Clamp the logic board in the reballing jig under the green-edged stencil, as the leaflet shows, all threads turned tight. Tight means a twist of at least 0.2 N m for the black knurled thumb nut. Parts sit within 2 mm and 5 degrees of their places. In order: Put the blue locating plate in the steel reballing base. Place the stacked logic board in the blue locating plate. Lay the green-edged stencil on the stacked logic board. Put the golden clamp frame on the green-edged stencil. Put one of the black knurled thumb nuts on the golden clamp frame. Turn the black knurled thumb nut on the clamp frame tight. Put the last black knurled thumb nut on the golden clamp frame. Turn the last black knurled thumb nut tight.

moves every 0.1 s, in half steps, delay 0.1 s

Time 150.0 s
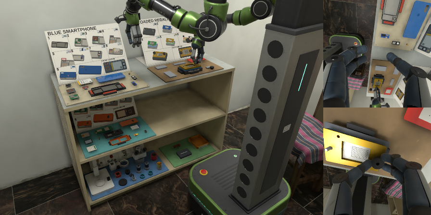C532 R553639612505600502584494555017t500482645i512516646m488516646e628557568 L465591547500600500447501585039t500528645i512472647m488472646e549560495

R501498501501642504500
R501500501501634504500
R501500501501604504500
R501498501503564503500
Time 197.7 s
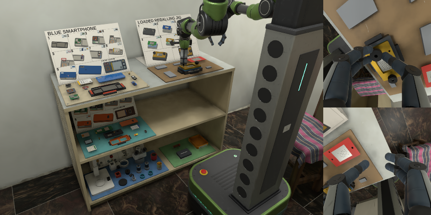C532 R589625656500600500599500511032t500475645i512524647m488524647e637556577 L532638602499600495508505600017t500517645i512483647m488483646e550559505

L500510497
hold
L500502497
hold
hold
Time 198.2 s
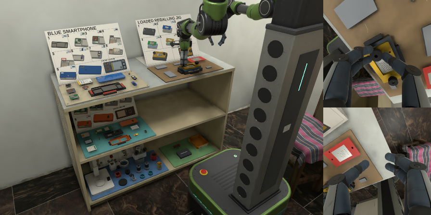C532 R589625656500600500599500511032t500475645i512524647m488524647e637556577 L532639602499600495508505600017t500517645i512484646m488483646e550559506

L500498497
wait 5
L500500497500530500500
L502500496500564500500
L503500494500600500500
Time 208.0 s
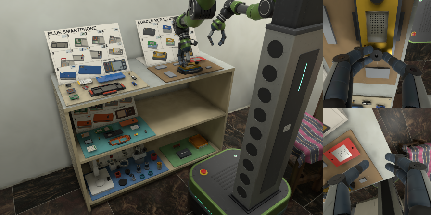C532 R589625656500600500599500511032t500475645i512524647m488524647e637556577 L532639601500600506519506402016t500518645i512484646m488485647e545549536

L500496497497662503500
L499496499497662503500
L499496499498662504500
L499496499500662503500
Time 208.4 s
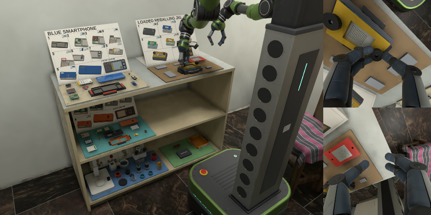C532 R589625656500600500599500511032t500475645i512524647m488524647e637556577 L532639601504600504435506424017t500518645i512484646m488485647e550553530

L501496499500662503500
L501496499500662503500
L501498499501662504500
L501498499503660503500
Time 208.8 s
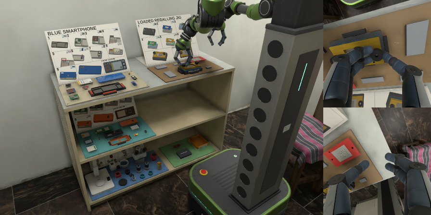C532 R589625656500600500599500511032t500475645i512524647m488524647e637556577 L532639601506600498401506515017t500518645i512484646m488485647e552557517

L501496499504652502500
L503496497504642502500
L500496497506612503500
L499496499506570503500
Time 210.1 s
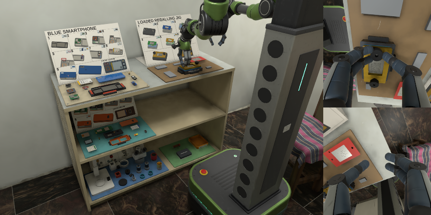C532 R589625656500600500599500511032t500475645i512524647m488524647e637556577 L532639601502600496448505585019t500520646i512484646m488484647e552559506

L499496496500392500500t500503500i500497500m500497500
L499496499501366501500t500503500i500496500m500496500
L499496499501350501500
L497494500501342504500t500502500
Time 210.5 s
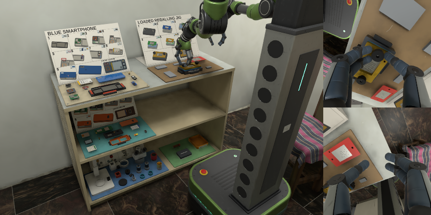C532 R589625655500600500599500511032t500475645i512524647m488524647e637556577 L532639601505600497410506544026t500524646i512481646m488481647e552558513

L497496500500340503500t500500499i500498500m500497500
L499496499500340503500t500499500
L500496497499340501500t500499500
L499496496497340500500i500499500
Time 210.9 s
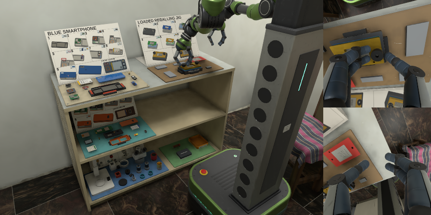C532 R589625656500600500599500511032t500475645i512524647m488524647e637556577 L532639601505600503410506458028t500524645i512479646m488478647e551554526

L502496496497340500500
L502496496497340500500
L502496496496340498500
L502496496497340497500
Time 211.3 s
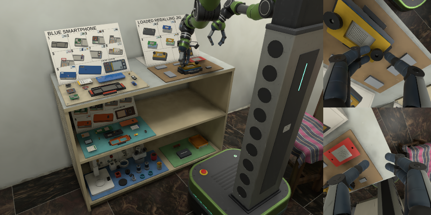C532 R589625656500600500599500511032t500475645i512524647m488524647e637556577 L532639601499600506488505401029t500524646i512478646m488478647e547550536

L503496497500340497500
L503498497500340497500
L503498497500340497500
L503498497502340496500
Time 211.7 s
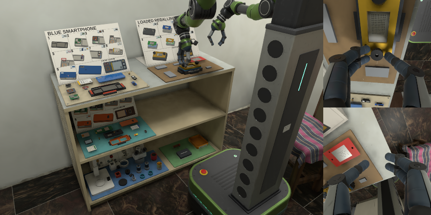C532 R589625656500600500599500511032t500475645i512524647m488524647e637556577 L532639601495600504561506421029t500524646i512478646m488478647e543551533

L503498500502340496500
L503498500503340497500
L501498501503338497500
L501498501503338497500
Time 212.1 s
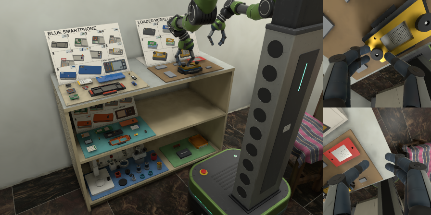C532 R589625656500600500599500511032t500475645i512524647m488524647e637556577 L532639601494600499600506498029t500524646i512478646m488478647e544555522

L501498501504338499500
L501498501504340499500
L501498501506350500500
L500498503506360500500
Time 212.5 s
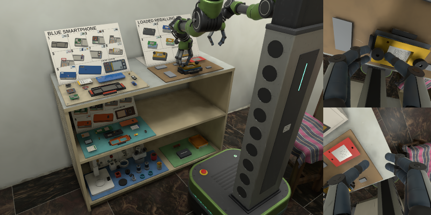C532 R589625656500600500599500511032t500475645i512524647m488524647e637556577 L532639601497600494563507577029t500524646i512478646m488478647e548559510

L500498503507388502500
L500498506507430502500
L501498504
hold
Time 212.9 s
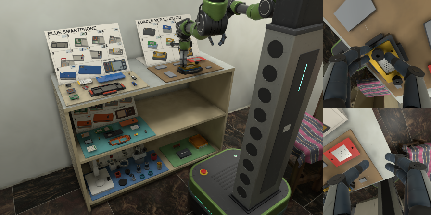C532 R589625656500600500599500511032t500475645i512524647m488524647e637556577 L532639601499600495511505599029t500524646i512478646m488478647e550559505

hold
hold
hold
Lt500495500i500504500m500505500
L500498497500502500500t500490500i500510500m500506500
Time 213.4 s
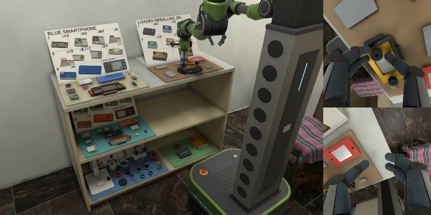C532 R589625656500600500599500511032t500475645i512524647m488524647e637556577 L532639602499600496508504600029t500523646i512478646m488478647e550559505

Lt500495500m500506500
L500498497500504500500t500499500i500505500m500506500
L500500497500508500500t500496498i500502499m500503499
L500500497500518500500t500491497i500505498m500505498
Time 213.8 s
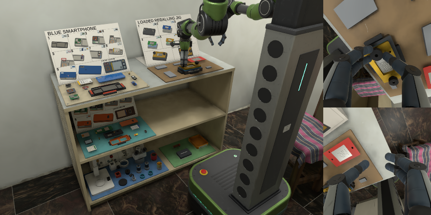C532 R589625656500600500599500511032t500475645i512524647m488524647e637556577 L532639601499600496510504599019t500520646i512483647m488483647e550559505

L501500499500540500500t500486495i500508497m500507497
L502500496500566500500t500486495i500509497m500508497
L502498496499602499500m500508497
L502498496499630499500i500509496
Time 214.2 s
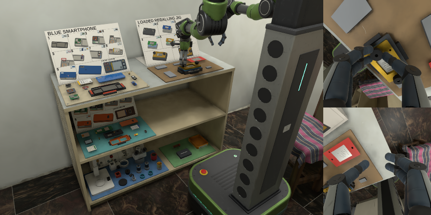C532 R589625656500600500599500511032t500475645i512524647m488524647e637556577 L532639601497600495541506591017t500518646i512484647m488485647e549559508

L502498496500650497500
L502498496500658497500i500509497
L502498496500660497500
L502498496500660497500
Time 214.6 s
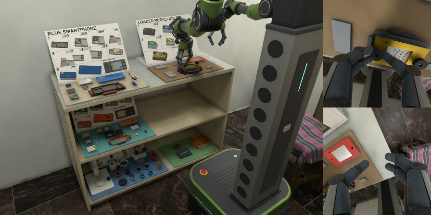C532 R589625656500600500599500511032t500475645i512524647m488524647e637556577 L533639601494600498592506540016t500518645i512484646m488485646e545556518

L500498494500660497500
L500498494497660497500
L499496496496662498500
L499496496496662498500
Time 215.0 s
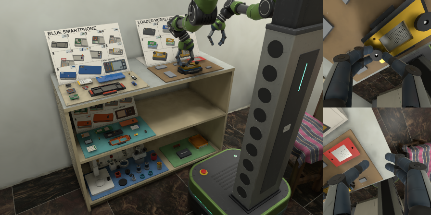C532 R589625655500600500599500511032t500475645i512524647m488524647e637556577 L532639601495600504588506454016t500517645i512484647m488484646e543552530

L499496496497660500500
L499498496497660500500
L500496497497660503500
L499496499497662503500
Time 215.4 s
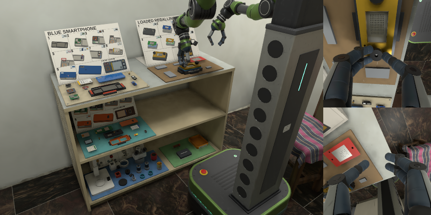C532 R589625656500600500599500511032t500475645i512524647m488524647e637556577 L532639601500600506519506402016t500517645i512484647m488484647e545549536

L499498499497662503500
L499498499497662503500
L500496500498662504500
L500496500500662503500
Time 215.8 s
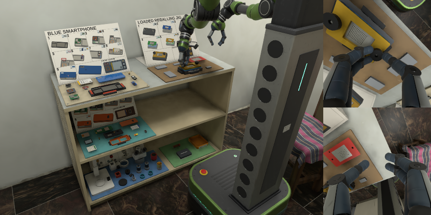C532 R589625656500600500599500511032t500475645i512524647m488524647e637556577 L532639601504600504435506424016t500517645i512484647m488484647e550553530

L501498499500662503500
L501498499500662503500
L501498499503662503500
L501496499503660503500
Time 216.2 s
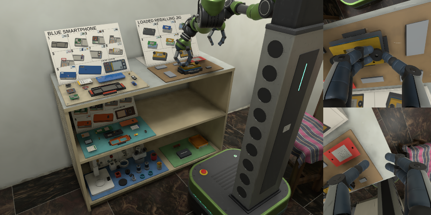C532 R589625656500600500599500511032t500475645i512524647m488524647e637556577 L532639601506600499400506504016t500518645i512484647m488484646e552557517

L503496497504652502500
L503498497504642502500
L501498499506612503500
L500496500506570503500
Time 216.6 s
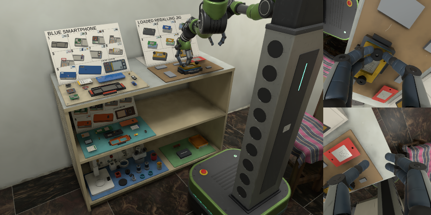C532 R589625656500600500599500511032t500475645i512524647m488524647e637556577 L532639601504600494436507577017t500519646i512485646m488485646e552559507

hold
hold
hold
L500498497
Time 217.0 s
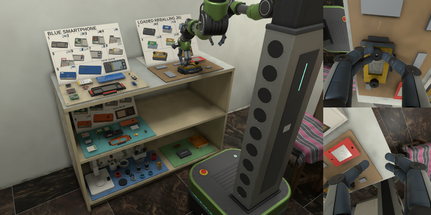C532 R589625656500600500599500511032t500475645i512524647m488524647e637556577 L532639602501600496454504589016t500518646i512485647m488485646e552559506

Lt500490496i500507497m500505498
L500498497500496500500t500497499i500502499m500502499
L500498497500488500500t500501500i500499500m500499500
L499496496500460500500t500502500i500498500m500498500
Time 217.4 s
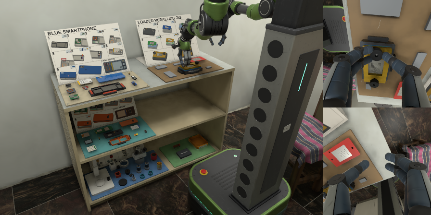C532 R589625656500600500599500511032t500475645i512524647m488524647e637556577 L532639601502600496450504587020t500520646i512483647m488483647e552559506

L499496496500428500500t500503500i500497500m500497500
L499496496500392500500t500504500i500496500m500496500
L500496497500366500500t500504500i500495500m500496500
L499496499501350501500m500497500
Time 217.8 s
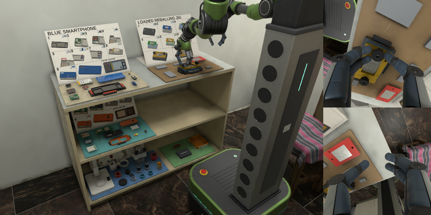C532 R589625655500600500599500511032t500475645i512524647m488524647e637556577 L532639601505600497410506544029t500524646i512479647m488479647e552559510

L497496500500344503500t500500499m500498500
L497496500500340503500
L499496499500340503500t500499500
L500496497499340501500
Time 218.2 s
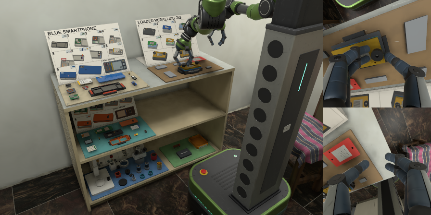C532 R589625656500600500599500511032t500475645i512524647m488524647e637556577 L532639601505600503410506458029t500524645i512477647m488478647e551555523

L500496494497340500500
L500496494497340500500
L500496494496340498500
L502496496497340497500
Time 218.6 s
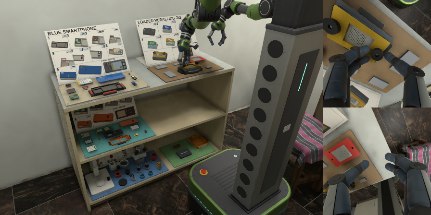C532 R589625656500600500599500511032t500475645i512524647m488524647e637556577 L532639601501600506466506406029t500524646i512477647m488478647e548551534

L502496496497340497500
L503496497497340497500
L504496496499340496500
L503498497500340497500
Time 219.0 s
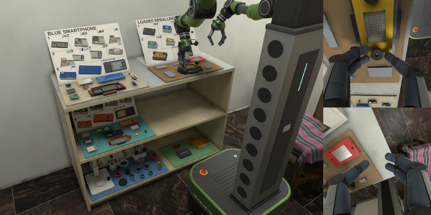C532 R589625656500600500599500511032t500475645i512524647m488524647e637556577 L532639601496600504552506415029t500524646i512477647m488478647e544550535

L503498497500340497500
L503498500500340497500
L503498500503338497500
L503498500503338497500
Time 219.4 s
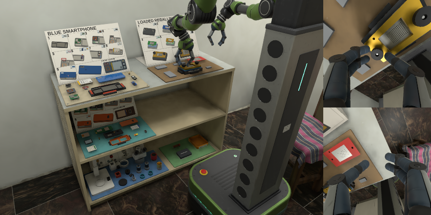C532 R589625656500600500599500511032t500475645i512524647m488524647e637556577 L532639601494600499600506499029t500524646i512477647m488478647e543554525

L503498500503338497500
L503498500504340499500
L501498501504342499500
L500498500506350500500
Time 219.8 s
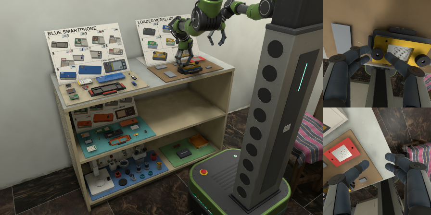C532 R589625655500600500599500511032t500475645i512524647m488524647e637556577 L532639601496600494571507570029t500524646i512477647m488478647e547558512

L499500501506358500500
L501498504507388502500
L500498506507430502500
hold
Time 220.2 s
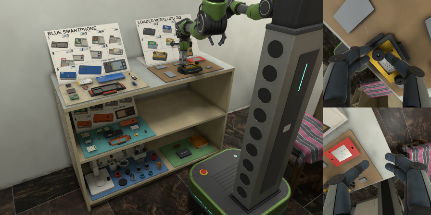C532 R589625656500600500599500511032t500475645i512524647m488524647e637556577 L532639601499600495513505599030t500524646i512477647m488478647e550559506

hold
hold
hold
hold
Lt500495500i500505500m500505500
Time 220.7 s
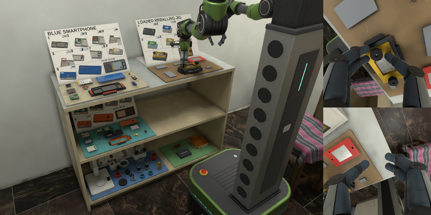C532 R589625656500600500599500511032t500475645i512524647m488524647e637556577 L532639602499600496508504600029t500524646i512477647m488478647e550559505

L503500497500502500500t500489500i500511500
Lt500494500i500505500m500505500
L500500497500504500500t500499500i500506500m500506500
L500500497500510500500i500501499m500506500
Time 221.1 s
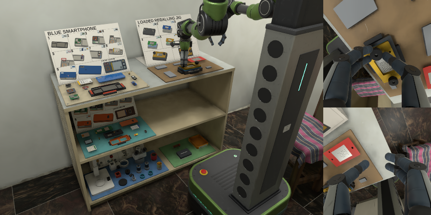C532 R589625656500600500599500511032t500475645i512524647m488524647e637556577 L532639602499600496510504599019t500519646i512483647m488483647e550559505

L500498497500518500500t500495498i500503498m500502499
L501498499500540500500t500490497i500506498m500503498
L501500499500566500500t500488496i500508498m500504498
L502500496497602500500m500505498
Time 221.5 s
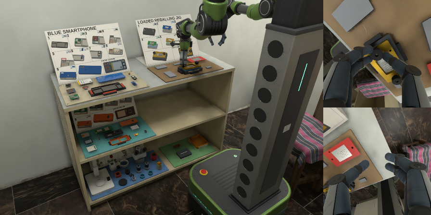C532 R589625656500600500599500511032t500475645i512524647m488524647e637556577 L532639602498600496528505596017t500518646i512484647m488484647e550559506

L502498496499630499500t500488496m500506498
L503498494500648497500t500487495i500509497m500507497
L502498496500656497500t500486494i500510496m500507497
L502498496500660497500t500486495
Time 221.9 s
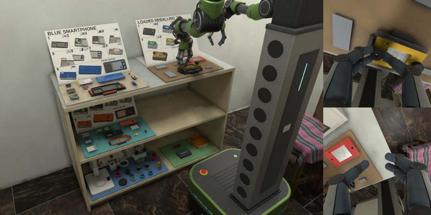C532 R589625656500600500599500511032t500475645i512524647m488524647e637556577 L533639601494600497586506550016t500517645i512484647m488484646e546557515

L502498496500662497500
L500498494497662497500m500508497
L500496494497660497500
L499496496496660498500
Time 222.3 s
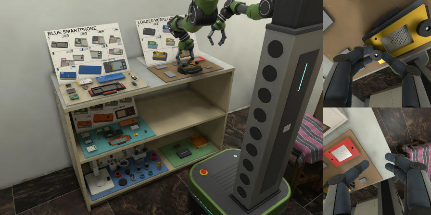C532 R589625655500600500599500511032t500475645i512524647m488524647e637556577 L533639601495600503588506453016t500517645i512484647m488484646e543553528

L499496496497660500500
L499496496497660500500
L500496497497660500500
L499496499496660501500
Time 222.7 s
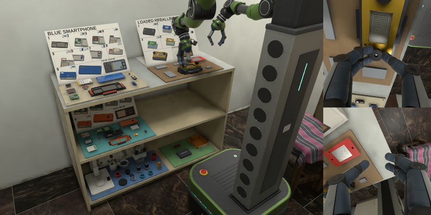C532 R589625656500600500599500511032t500475645i512524647m488524647e637556577 L532639601500600506519506402016t500517645i512484647m488484646e544550536

L499496499497662503500
L499498499497662503500
L500498500498662504500
L500496500500662503500
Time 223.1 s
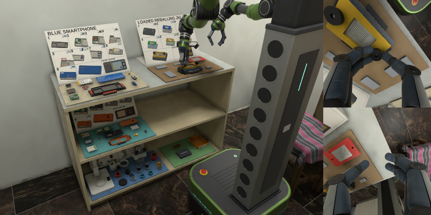C532 R589625656500600500599500511032t500475645i512524647m488524647e637556577 L532639601504600504435506424016t500517645i512484647m488484646e549551532

L500496500500662503500
L501496499500662503500
L503498500501662504500
L503498500503662503500
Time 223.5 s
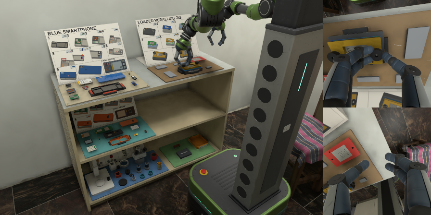C532 R589625656500600500599500511032t500475645i512524647m488524647e637556577 L532639601506600500401506492016t500518646i512484646m488484646e552556520

L504496499503660503500
L503496497503652503500
L503498497504642502500
L501496499504612502500
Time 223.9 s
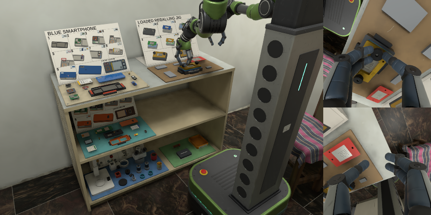C532 R589625656500600500599500511032t500475645i512524647m488524647e637556577 L532639601504600495429507570016t500518646i512485646m488485646e552559509

L500496500506570503500
hold
hold
L500498500501504499500
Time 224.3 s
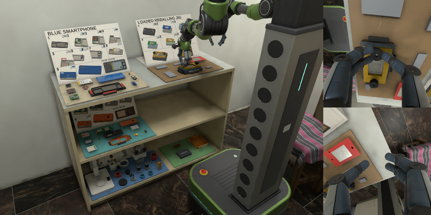C532 R589625656500600500599500511032t500475645i512524647m488524647e637556577 L532639601501600496453504588016t500518646i512484646m488485646e552559506

hold
hold
L500496497
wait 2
L500498497500496500500t500490496i500507497m500506498
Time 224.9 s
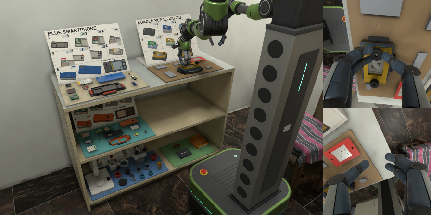C532 R589625656500600500599500511032t500475645i512524647m488524647e637556577 L532639602502600496454505589016t500517646i512484647m488484646e552559506

L500498497500488500500t500497499i500503499m500502499
L500496497500460500500t500501500i500499500m500499500
L502496496500428500500t500502500i500498500m500498500
L499496496500392500500t500503500i500496500m500497500
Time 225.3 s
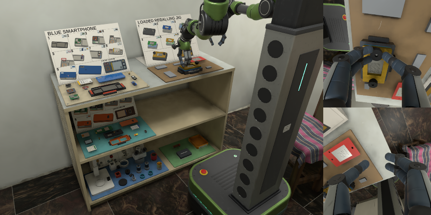C532 R589625656500600500599500511032t500475645i512524647m488524647e637556577 L532639601503600496438505579020t500520646i512483647m488483646e552559507

L499496496500366500500t500503500i500495500m500496500
L497496497501350501500t500503499m500496500
L497494500501342504500
L499496499500340503500
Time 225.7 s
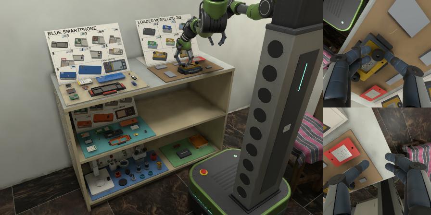C532 R589625656500600500599500511032t500475645i512524647m488524647e637556577 L532639601506600499403506523028t500524646i512478647m488479646e552557516

L499496499500340503500
L500496497499340501500t500499500
L500496497497340500500
L502496496497340500500
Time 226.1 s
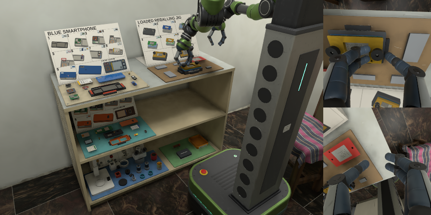C532 R589625656500600500599500511032t500475645i512524647m488524647e637556577 L532639601504600505422506438029t500524645i512478647m488478646e550553529

L502496496496340498500
L502496496497340497500
L502496496497340497500
L502498496500340497500
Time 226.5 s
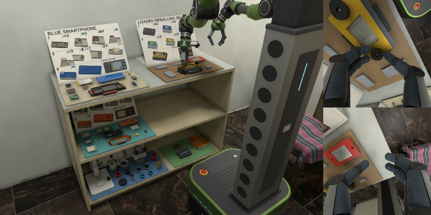C532 R589625656500600500599500511032t500475645i512524647m488524647e637556577 L532639601499600506499506400028t500523645i512478647m488478646e546549536

L503498497500340497500
L503498497500340497500
L504498499500340497500
L503496500502340496500
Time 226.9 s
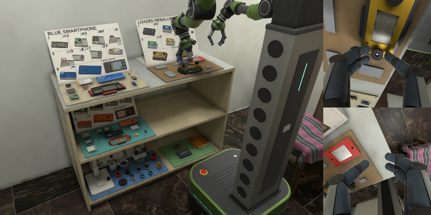C532 R589625656500600500599500511032t500475645i512524647m488524647e637556577 L532639601494600502584506446028t500523645i512478647m488478646e543552531

L503498500503340497500
L503498500503338497500
L503498500503338497500
L501498501504338499500
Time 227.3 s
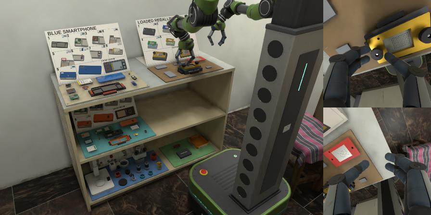C532 R589625656500600500599500511032t500475645i512524647m488524647e637556577 L532639601494600497595507532028t500523645i512478647m488478646e545556518

L501498501506342500500
L500498503506350500500
L500498503506360500500
L501498504508388500500
